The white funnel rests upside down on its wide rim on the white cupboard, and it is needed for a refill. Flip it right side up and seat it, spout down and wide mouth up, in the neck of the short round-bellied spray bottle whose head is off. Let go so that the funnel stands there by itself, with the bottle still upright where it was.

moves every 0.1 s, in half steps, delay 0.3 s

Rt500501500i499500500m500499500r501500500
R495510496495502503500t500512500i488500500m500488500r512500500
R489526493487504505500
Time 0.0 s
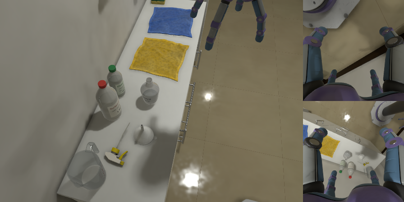C557 R556612390500600499443500418195t500390679i609500679m500609679r391500679 L631852166486599493597512477195t500609679i609500679m500391679r391500679

R483544487479508508500t500510499i489500499m500489499r511500499
R477558481471512510500t500506499i490500499m500490499r510500499
R474566476467514511500t500505500i489500500m500489500r511500500
R472570477464514510500t500505500i488500500m500488500r512500500
R472570477464514510500t500507500i487500500m500487500r513500500
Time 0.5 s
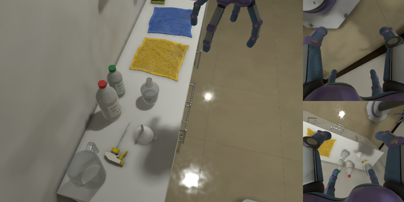C557 R554618388496599489440488421172t500404679i595500679m500595679r405500679 L631852166486599493597512477195t500609679i609500679m500391679r391500679

R472572477464516510500t500508500i488500500m500488500r512500500
R472572477466516509500t500509500i488500500m500488500r512500500
R471572475466516509500t500509500i488500500m500488500r512500500
R468572475467514511500t500509500i488500500m500488500r512500500
R466572474465516512500t500510500i488500500m500488500r512500500
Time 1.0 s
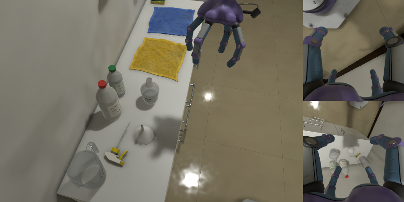C557 R546636381484590459433460438143t500414679i577500679m500577679r423500679 L631852166486599493597512477195t500609679i609500679m500391679r391500679

R463570473467516511500t500510500i488500500m500488500r512500500
R464570470467518511500t500511500i488500500m500488500r512500500
R464570470468518512500t500512500i488500500m500488500r512500500
R465570469468518512500t500512500i488500500m500488500r512500500
R467572468467520511500t500512500i488500500m500488500r512500500
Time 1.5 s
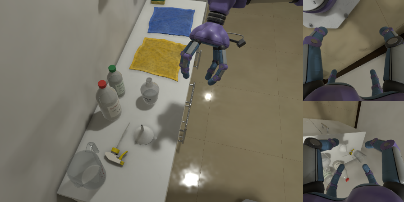C557 R537654373470572437430439463109t500430679i559500679m500559679r441500679 L631852166486599493597512477195t500609679i609500679m500391679r391500679

R468572466466520509500t500512500i488500500m500488500r512500500
R471574464466520506500t500512500i494500500m500494500r506500500
R473574463466520506500t500512500i495500500m500495500r505500500
R470572465466520506500t500512500i496500500m500496500r504500500
R466570467469520507500t500503499i493500498m500493498r507500498
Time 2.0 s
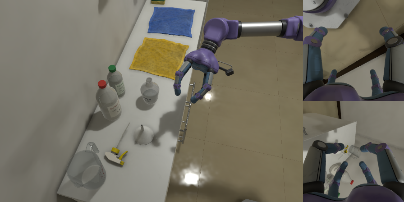C557 R528672364453547425432427496071t500450679i541500679m500541679r459500679 L631852166486599493597512477195t500609679i609500679m500391679r391500679

R457568475470522509500t500511495i479500491m500479491r521500491
R450566486472526508500t500505499i493500498m500493498r507500498
R442564497475528508500t500514495i485500493m500485493r515500493
R438560509480530510500t500497503i511500505m500511505r489500505
R442550516485528509500t500495503i512500505m500512505r488500505
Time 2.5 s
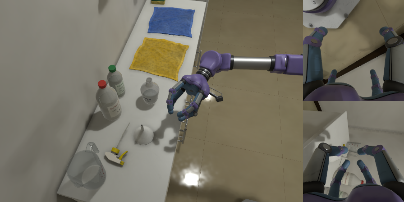C557 R519689356437521425439426530041t500465676i526500674m500526674r474500674 L631852166486599493597512477195t500609679i609500679m500391679r391500679

R453540519490524506500
R472526515494516501500
R487510510
hold
hold
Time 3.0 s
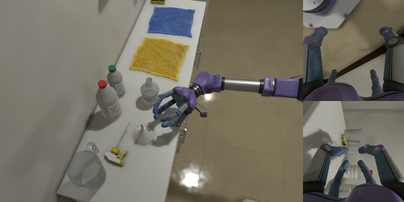C557 R504702358421506439453429553051t500464679i535500679m500535679r465500679 L631852166486599493597512477195t500609679i609500679m500391679r391500679

hold
R500500500
Rt500501500i499500500m500499500r501500500
R487506494501502502500t500505500i495500500m500495500r505500500
R468512486501504502500t500501500i499500500m500499500r501500500
R451516476500506500500t500508497i488500495m500488495r512500495
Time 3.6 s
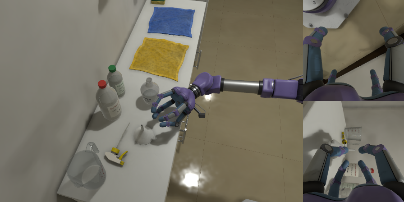C557 R503703359420506440454430554052t500464679i536500679m500536679r464500679 L631852166486599493597512477195t500609679i609500679m500391679r391500679

R441514468t500502499i497500499m500497499r503500499
R442510465t500510496i485500494m500485494r515500494
R452506470t500516492i477500488m500477488r523500488
R473504481t500519490i474500484m500474484r526500484
R489502493t500491505i513500507m500513507r487500507
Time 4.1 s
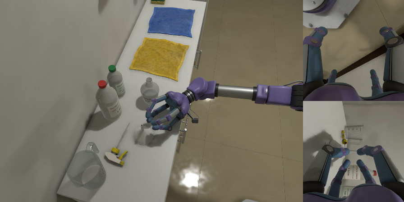C557 R495705355419505442456429556037t500471677i527500676m500527676r473500676 L631852166486599493597512477195t500609679i609500679m500391679r391500679

Ri521501511m500520511r479501511
hold
hold
R499498498t500497501i505500501m500505501r495500501
R495498496
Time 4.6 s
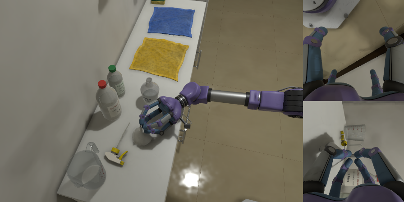C557 R488706350419506442456429556035t500472678i526500677m500526677r474500677 L631852166486599493597512477195t500609679i609500679m500391679r391500679

R494498494t500498500i502500500r498500500
R492500495
R495500496
hold
hold
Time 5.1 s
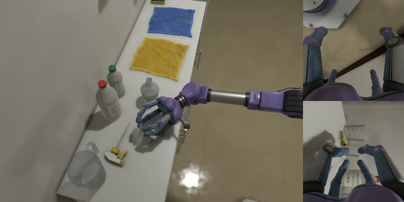C557 R487706349418506442456429556046t500468679i533500679m500533679r467500679 L631852166486599493597512477195t500609679i609500679m500391679r391500679

hold
Rt500506500i494500500m500493500r505500500
R500502500t500512500i488500500m500487500r512500500
R500504500t500512500i488500500m500487500r512500500
Rt500511500i488500500m500491499r512500500
Rt500506500i494500500m500493499r506500500
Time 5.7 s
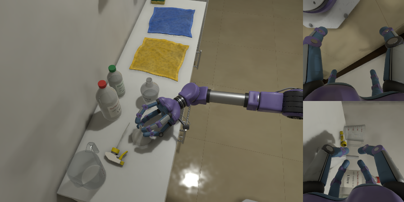C557 R486706349418506442456429556044t500469679i532500679m500532679r468500679 L631852166486599493597512477195t500609679i609500679m500391679r391500679

Rt500502499i498500499m500497499r502500499
Rt500504497i495500497m500492496r507499496
R500498500501500502500t500507495i491501494m500488493r511499493
R501492495507498503500t500509495i489501494m501487493r513499493
R506484490516496504500m501489494
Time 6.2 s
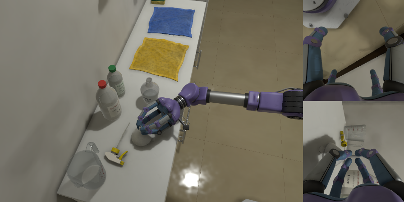C557 R486707349419506442456429556020t500480680i520500680m500520680r479501680 L631852166486599493597512477195t500609679i609500679m500391679r391500679

R507478484526492508500i491502495m502490495r511497494
R509478480534490510500i492503496r508496496
R510480478537488511500i493504496m503490495
R513482478537488511500
R512484481537488511500
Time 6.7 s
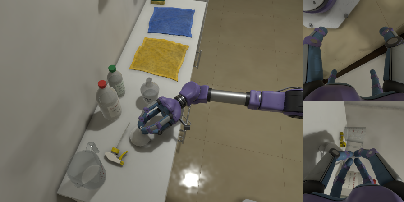C557 R487704347420509441457423547014t500483678i516498677m498517678r484502677 L631852166486599493597512477195t500609679i609500679m500391679r391500679

R513488483537488511500i492505496m504490495r506495497
R515492482537488511500
R515496482537488511500
R516498484535488512500i492505496m505490495r506494497
R517500485534488510500
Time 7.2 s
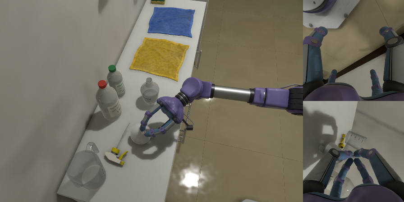C557 R491700341425523438463408510014t500483678i516498677m498517678r484502677 L631852166486599493597512477195t500609679i609500679m500391679r391500679

R518504487536488509500
R516506488537488511500
R515510491537488511500i492506495m506490494r506493496
R516512492537490511500
R516516492537490511500
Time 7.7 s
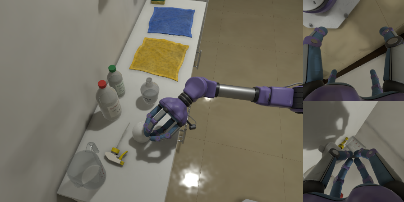C557 R495701337428536440473407477014t500483678i516498677m498517678r483501677 L631852166486599493597512477195t500609679i609500679m500391679r391500679

R515518494537488511500
R516520495537488511500
R515522498537488511500i492507496m507490494r506493497
R513524499537490511500
R512526500537490511500
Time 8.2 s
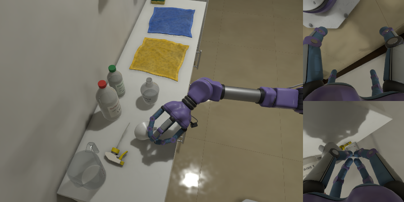C557 R499704336430546446485416448014t500483678i516499677m498517678r483501677 L631852166486599493597512477195t500609679i609500679m500391679r391500679

R513526499537488511500
R513528502537488511500m508490495
R509530504536490509500
R508530505533492508500
R505524504527492507500
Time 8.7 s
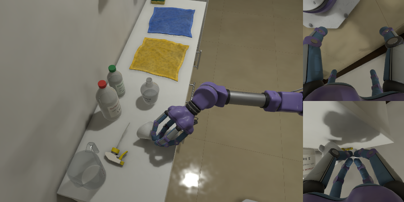C557 R503711336430555456500437422014t500483678i516499677m498517678r483501677 L631852166486599493597512477195t500609679i609500679m500391679r391500679

R505518504520494507500
R504510502511498503500
hold
hold
hold
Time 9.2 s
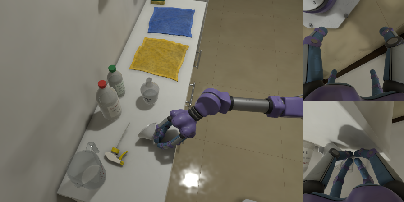C557 R505718337428560466511461408014t500483678i517499678m500517678r483501677 L631852166486599493597512477195t500609679i609500679m500391679r391500679

R500502500500500500500t500503498i496504497m503495497r503496498
Rt500499500i499500500m500499500r501500500
Rt500498500i502500500m500502500r498500500
Rt500496500i504501500m500504500r495499500
Rt500489500i511502500m501511500r488498501
Rm501511500r488498501
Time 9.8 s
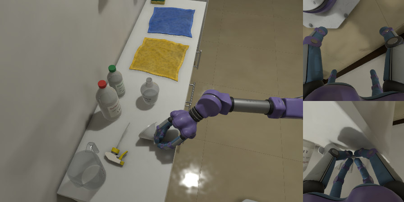C557 R505719337428561467511462408016t500482678i518498678m499518679r483502677 L631852166486599493597512477195t500609679i609500679m500391679r391500679

Ri508501501r493499501
Rt500498501i508500502
R509494504i508500503r499500501
R527478514i509500503
R540460532497494495500i507500502
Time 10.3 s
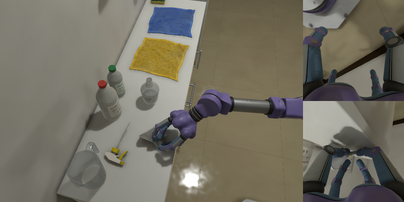C557 R505718337428561467511462408039t500471678i525500677m500529678r471500678 L631852166486599493597512477195t500609679i609500679m500391679r391500679

R543444549490488487500i501500500
R534442561485482479500i498500500
R516448570482478474500i497500499
R495456573482476474500
R475470567483478475500
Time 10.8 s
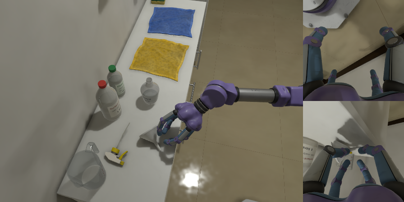C557 R513710345433564461512458410040t500471679i533500679m500530678r470500679 L631852166486599493597512477195t500609679i609500679m500391679r391500679

R466482556486480476500i499500500
R464494538488484479500
R471498522491488485500
R482500509
hold
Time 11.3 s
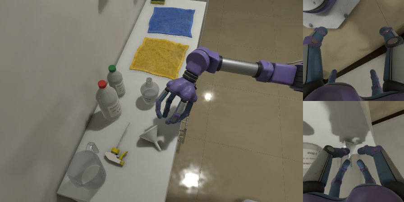C557 R510702360457568441517442420040t500471679i530500679m500530678r470500679 L631852166486599493597512477195t500609679i609500679m500391679r391500679

R500500500500500500500
hold
R500502500
R495502496503496501500
R489506493505488501500
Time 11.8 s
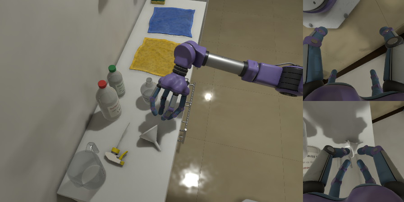C557 R507702362463568437518439423040t500471679i530500679m500530678r470500679 L631852166486599493597512477195t500609679i609500679m500391679r391500679

R481508488508480505500
R477510486509476507500
R477516477508480505500
R476526468507486503500
R483530464503492501500
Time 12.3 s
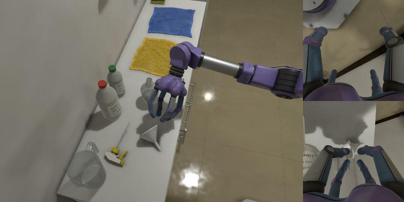C557 R505703360468570436527442423040t500471679i530500679m500530678r470500679 L631852166486599493597512477195t500609679i609500679m500391679r391500679

R488530465
R495520475
R498510489
hold
R500500500
